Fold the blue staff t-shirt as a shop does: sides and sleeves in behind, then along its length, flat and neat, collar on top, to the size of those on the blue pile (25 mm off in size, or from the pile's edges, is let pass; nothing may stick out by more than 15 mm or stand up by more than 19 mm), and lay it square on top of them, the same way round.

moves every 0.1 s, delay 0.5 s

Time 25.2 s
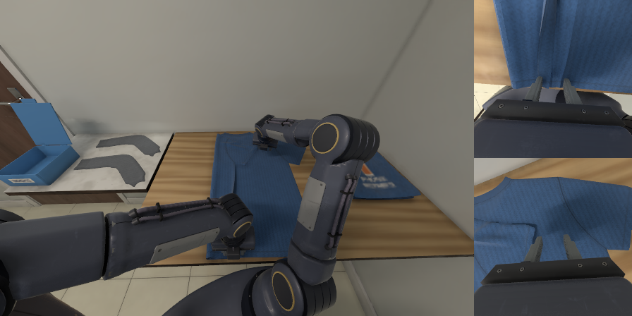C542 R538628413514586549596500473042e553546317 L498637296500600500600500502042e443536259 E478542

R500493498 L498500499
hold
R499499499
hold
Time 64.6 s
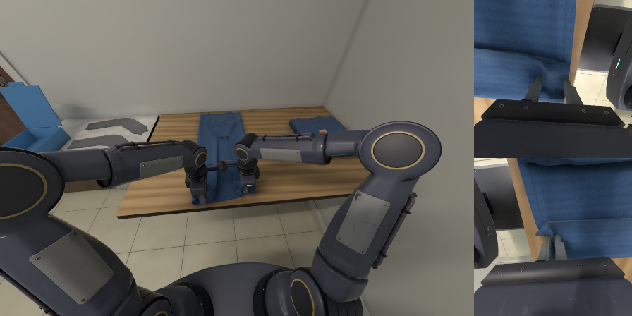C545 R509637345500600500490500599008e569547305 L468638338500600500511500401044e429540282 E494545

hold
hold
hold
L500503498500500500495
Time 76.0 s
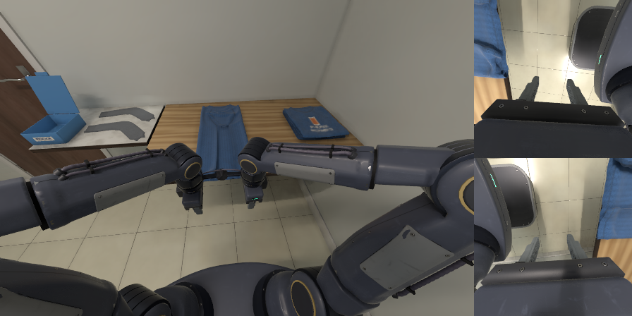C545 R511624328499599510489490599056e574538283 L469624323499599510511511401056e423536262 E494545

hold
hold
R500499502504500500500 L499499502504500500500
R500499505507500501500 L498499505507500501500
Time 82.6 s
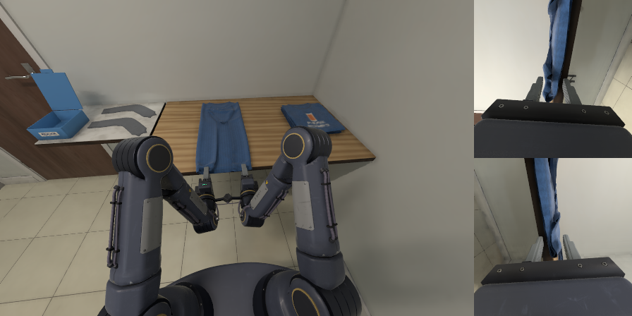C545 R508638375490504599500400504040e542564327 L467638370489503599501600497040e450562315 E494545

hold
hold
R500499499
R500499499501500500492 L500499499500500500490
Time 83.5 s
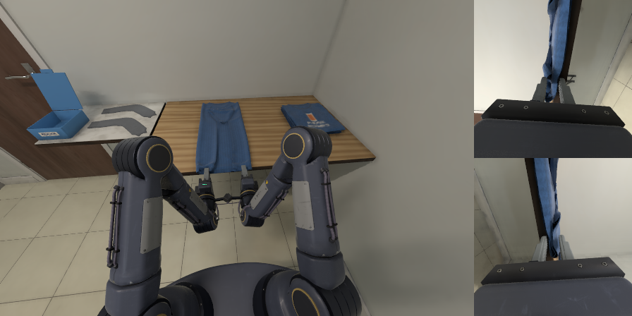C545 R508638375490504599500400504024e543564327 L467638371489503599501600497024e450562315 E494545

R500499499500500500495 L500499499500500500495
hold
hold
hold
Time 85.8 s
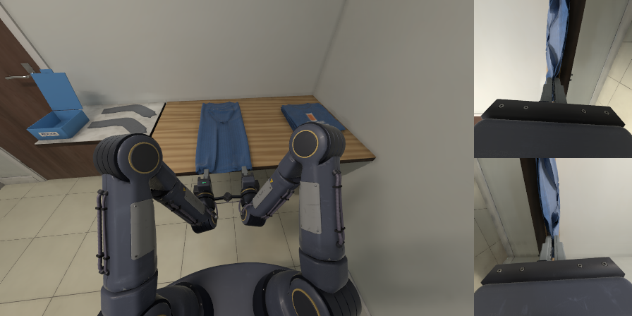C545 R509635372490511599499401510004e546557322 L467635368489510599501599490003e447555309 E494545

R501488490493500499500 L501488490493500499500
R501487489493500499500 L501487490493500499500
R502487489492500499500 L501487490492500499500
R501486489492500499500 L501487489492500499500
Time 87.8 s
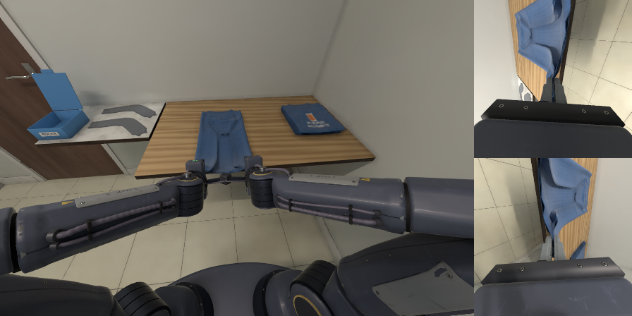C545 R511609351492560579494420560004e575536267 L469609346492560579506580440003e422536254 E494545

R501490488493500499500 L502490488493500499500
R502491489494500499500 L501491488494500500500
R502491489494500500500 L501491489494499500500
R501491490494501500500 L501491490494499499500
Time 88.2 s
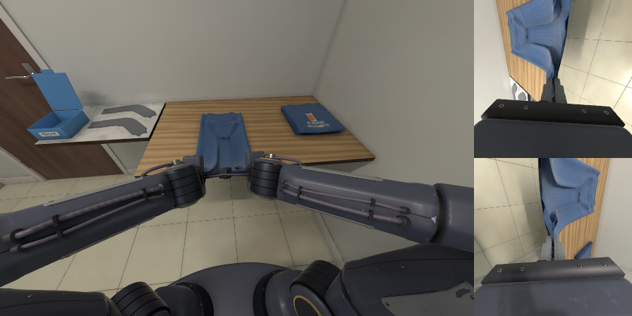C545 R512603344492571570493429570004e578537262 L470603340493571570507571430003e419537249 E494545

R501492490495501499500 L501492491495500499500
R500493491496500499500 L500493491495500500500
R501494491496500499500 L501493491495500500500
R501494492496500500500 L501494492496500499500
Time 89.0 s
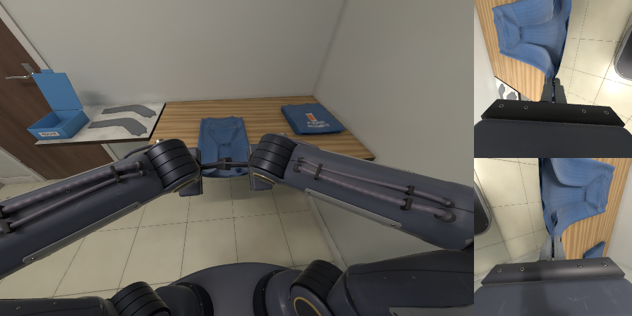C545 R513596335494582557492443581004e581538258 L471596331494582557508557418003e418538245 E494545

hold
hold
hold
hold
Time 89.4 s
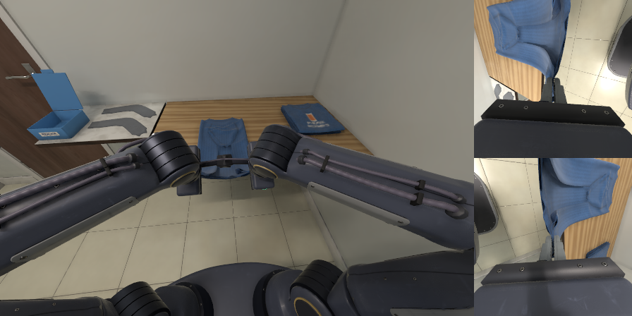C545 R513594333494585553491447584004e581538258 L471594329494585553509553416003e417538245 E494545

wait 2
R500496503499500500500 L500496502499500500500
R499492507498500500500 L499492506498500500500
R499488510496500499500 L499488510497500500500
R499486511496500499500 L499486512496500499500
R498484513496500500500 L498484513495500499500
R498484514496500500500 L498484513496500500500
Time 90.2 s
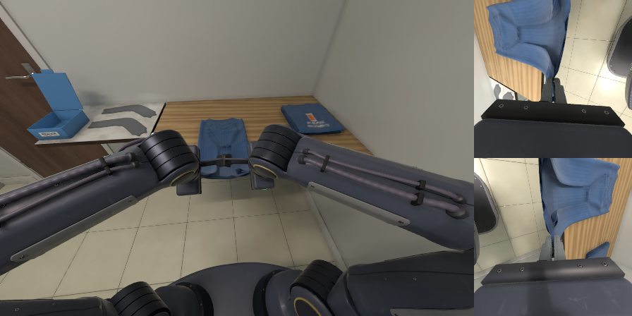C545 R513594333494585553491447584004e581538258 L471594329494585553509553416003e417538245 E494545

R499484514496500499500 L498484513496500500500
R499485512496500499500 L499485513496500500500
R499487510496500500500 L499487510497500500500
R499491507497500500500 L499490507498500500500
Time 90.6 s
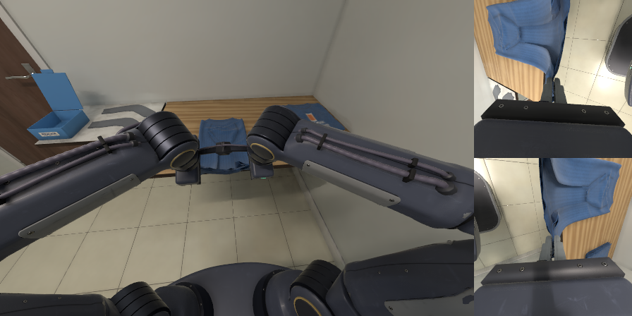C545 R513589337495587549491451587004e578537262 L471589333495587549509549413003e419537248 E494545

R499494503
L500498501
R500499499 L500499499500500500500
hold
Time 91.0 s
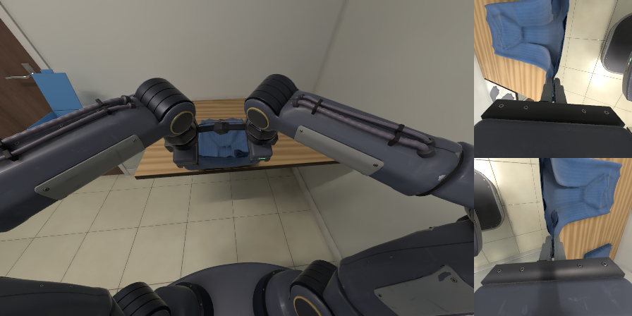C545 R512582343496590543491457590004e575536268 L470582339495590543509543410003e422536255 E494545

hold
hold
hold
B505500500
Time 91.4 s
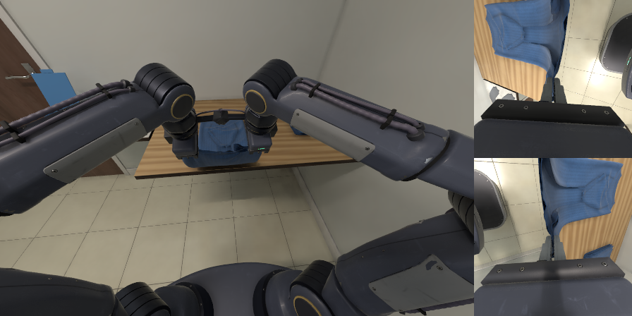C545 R512580345496591540491459591004e573536271 L470580341495591541509541409003e423536257 E494545

B515500500
B527500500
B537499500
B546499500
B554500500
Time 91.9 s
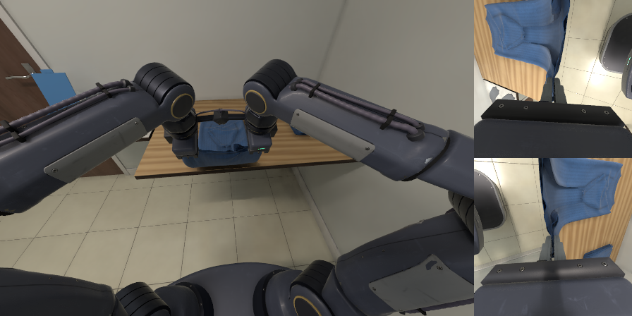C545 R512580345496591541491459591004e573536271 L470580341496591541509541409003e423535257 E494545

B561500500
B565499501
B568499501
B567499500
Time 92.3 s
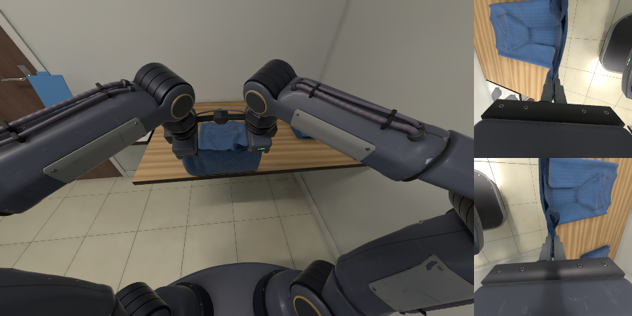C545 R512580345496591541491459591004e573536271 L470580341496591541509541409003e424536257 E494545

B565499500
B559500500
B555500500
B546499500
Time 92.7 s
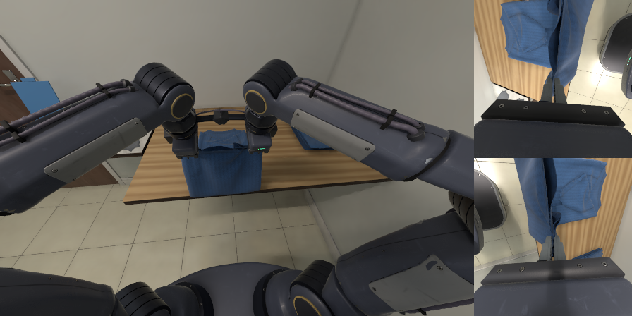C545 R512580345496591541491459591004e573536271 L470580341496591541509541409003e424536257 E494545

B537499500
B526500500
B514500500
hold
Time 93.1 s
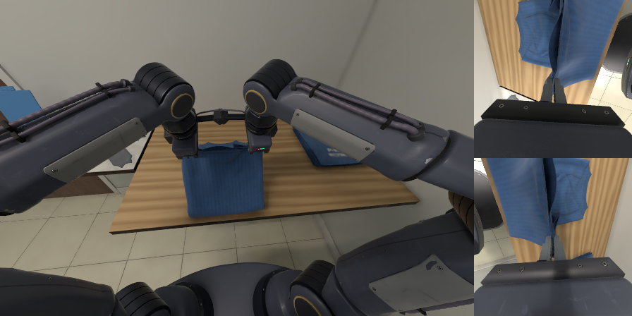C545 R512580345496591541491459591004e573536274 L470580341495591541509541409003e423536260 E494545

hold
hold
hold
R500500500 L500500500
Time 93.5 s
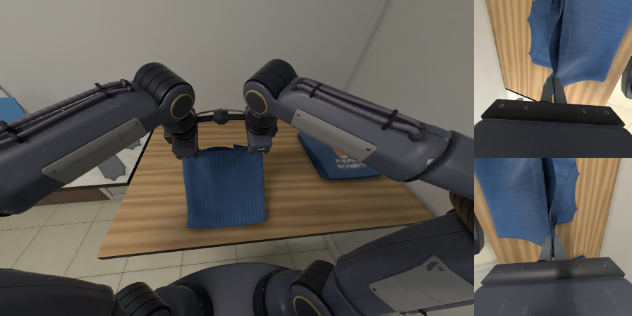C545 R512580345496591541491459591004e573536270 L470580340495591541509541409003e423535256 E494545

hold
hold
hold
hold
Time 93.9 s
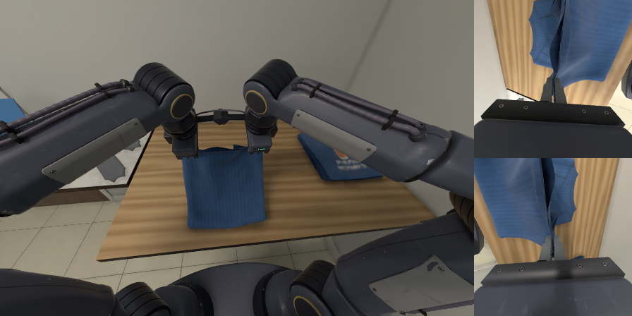C545 R512580345496591541490459591004e573536271 L470580341496591541509541409003e423536257 E494545

hold
hold
hold
hold
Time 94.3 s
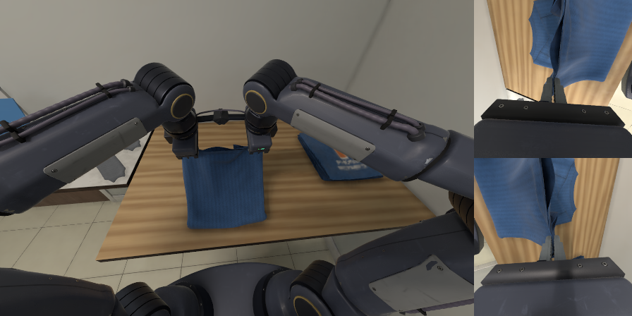C545 R512580345496591541491459591004e573536271 L470580341496591541509541409003e423535257 E494545

hold
hold
hold
R500500503499500500500 L500500503499500500500
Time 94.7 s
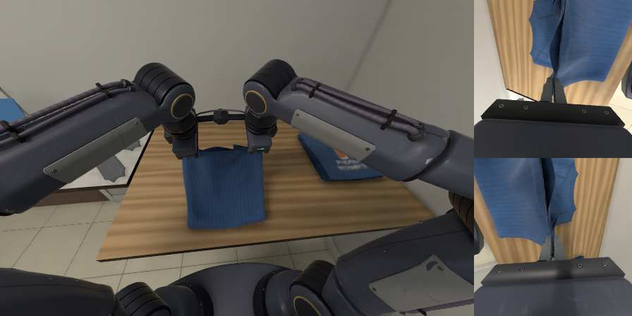C545 R512580345496591541491459591004e573536271 L470580341496591541509541409003e423535257 E494545

R499501508498500500500 L499501508498500500500
R499502511497500500500 L499502511497500500500
R499503511497500499500 L499502512497500499500
R500503512497500499500 L499503512497500499500
R500504514496500500500 L499504513497500499500
R499504515496500500500 L499505515496500500500
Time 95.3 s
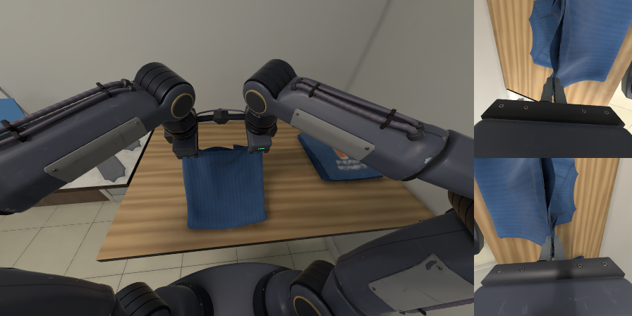C545 R512580346496591540491460591004e573536272 L470580342496591540509541409003e424535258 E494545

R499505516496500499500 L499506516495500500500
R499507516496500499500 L499506516496500499500
R499508516495500500500 L499507516496500499500
R499508516495501500500 L499508516495500500500
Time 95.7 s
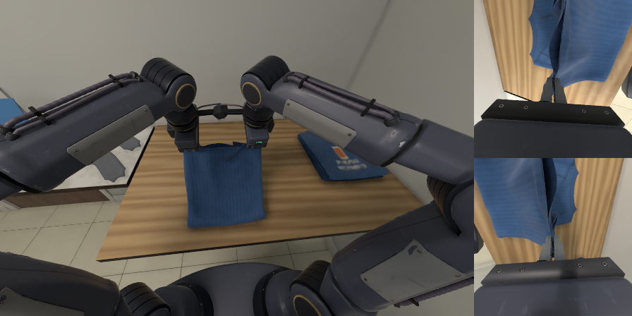C545 R511581351496593536490464593004e570536277 L470581347496593536509536407003e426535263 E494545

R499509517495501499500 L499509517495500500500
R499510518495500499500 L498510518494500499500
R499511517494500499500 L498511518494500499500
R499512516494500500500 L499513517495500499500
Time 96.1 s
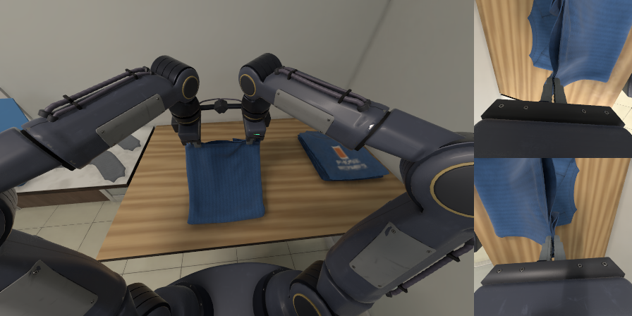C545 R511584358497595530490470595004e566537284 L469584354497595530510530405003e429536271 E494545

R498515517495500500500 L499515517495500500500
R498517517495500499500 L499516517495500500500
R499518516494500499500 L499518517494500499500
R499519515494500500500 L498519516494500499500
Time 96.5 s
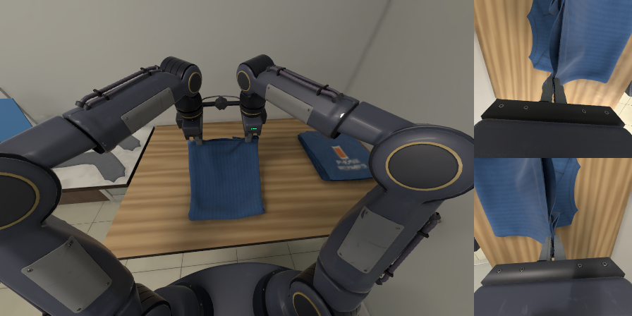C545 R510588366498598522490478597004e561539293 L469588362498598522510522403003e433539280 E494545

R499520515495500500500 L499520515495500499500
R499520514495500499500 L499520514495500500500
R499520513495500499500 L499520513495500500500
R499520513495500499500 L499520513495500499500
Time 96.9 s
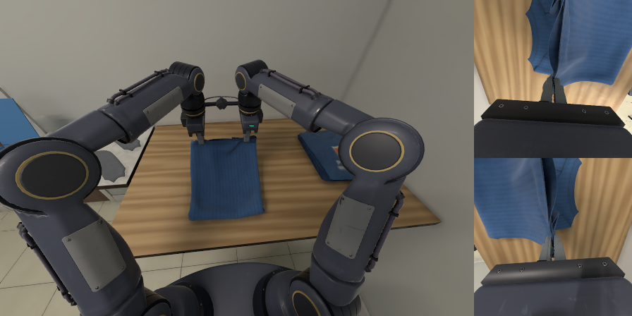C545 R510594373498599515490485598004e557543303 L468594369498599515510515402003e436543291 E494545

R500520511495500500500 L499520512495499499500
R499520511495500500500 L499520511495500500500
R499520510496500499500 L500520511496500500500
R499519509496500499500 L500519510496500499500
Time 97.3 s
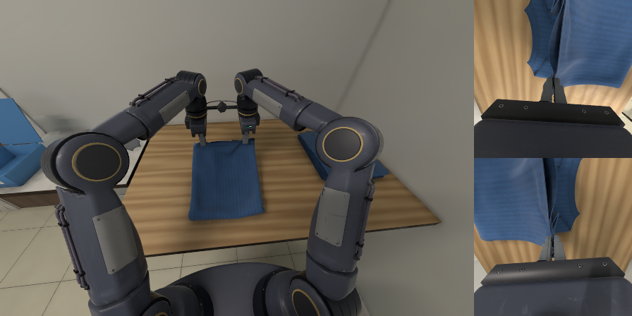C545 R509603380499600506490494599004e552549312 L468602376500600506510506401003e439549301 E494545

R500519508496500500500 L499519509496500499500
R500518508496500500500 L499519508496500500500
R500517507496500499500 L500517506496500500500
R500516506497500499500 L500516506497500500500
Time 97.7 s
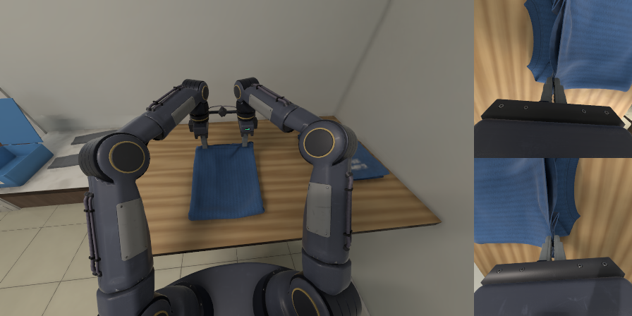C545 R509613386500600497490503599004e549556320 L467613383500600497510497401003e442556310 E494545

R500515505497500500500 L499515505497500500500
R499514504497500500500 L499514504497500500500
R499513503497500500500 L499513503497500499500
R500511503498500499500 L499511502
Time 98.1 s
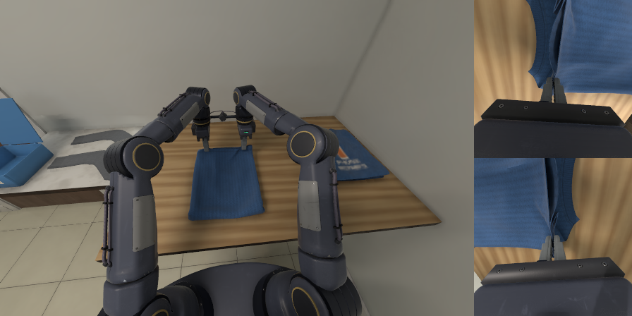C545 R509621390501600490490510599004e545563326 L467621387501600491510490401003e444564317 E494545

R500509502498500500500 L500509502498500500500
R500505500499500500500 L500505501
hold
R500499499
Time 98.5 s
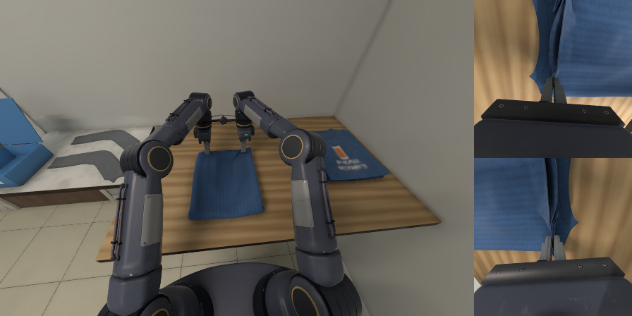C545 R508628393501599485490515598004e542569331 L467628390501599486510486402003e446571322 E494545

hold
R500499499500500500510 L500500499500500500510
R500499500501500500504 L500500500502500500505
R500499501503500500509 L500499501503500500510
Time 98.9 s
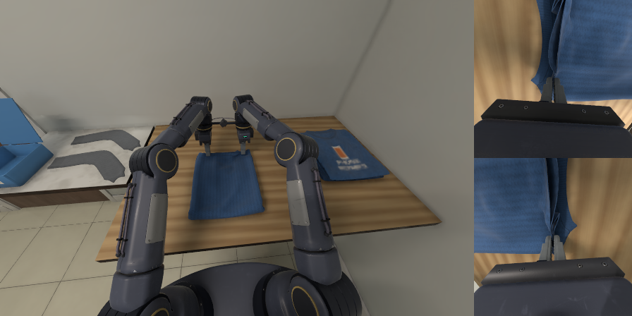C545 R508632394502598482490518598004e541573333 L467632391502598482510482402003e447576325 E494545

R500499501504500500500 L499498501504500500500
R500499502504500501511 L500499501504500501508
R500499502504500501500 L500499502504500501500
R500499502504500500520 L500499503504500500521
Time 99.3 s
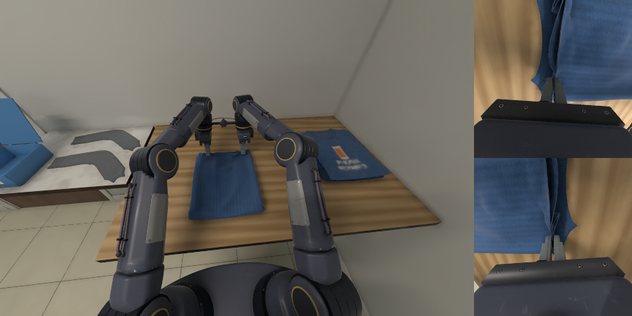C545 R508632394502598483490517598004e541573333 L467632391502599483510483402003e447576325 E494545

R500499503504500500500 L499499502504500500500
R499499503504500501507 L499499502503500500506
R500498502504500501500 L500498503504500500500
R500498503504500500500 L500498503504500501500
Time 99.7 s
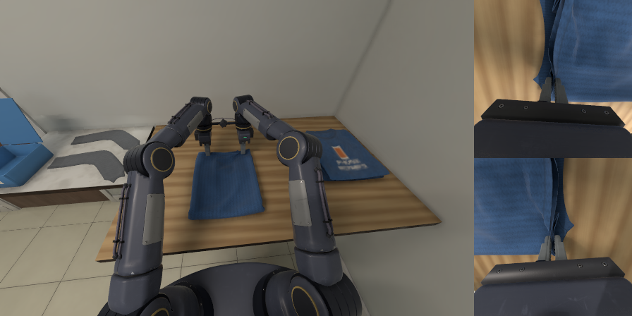C545 R508632395501599488490512599011e542571332 L467632392501599488510488401012e446573323 E494545

R500498503503500500500 L500497503504500501500
R499497504503500500504 L500497504503500500504
R499496504503500500500 L499497504503500500500
R499495504503500501500 L499496504503500500500
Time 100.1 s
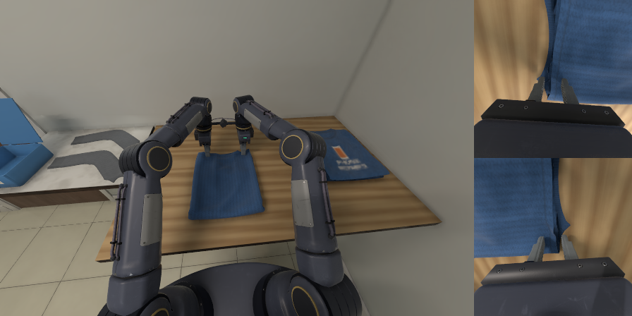C545 R508632397501600493490507599034e543569331 L466632393501600493510493401034e445571322 E494545

R500495504503500501500 L500494503503500500500
R500494503504500500505 L500493503503500500506
R500491501504500500500 L499491501503500501500
R501488499503500501503 L499489499504500501503
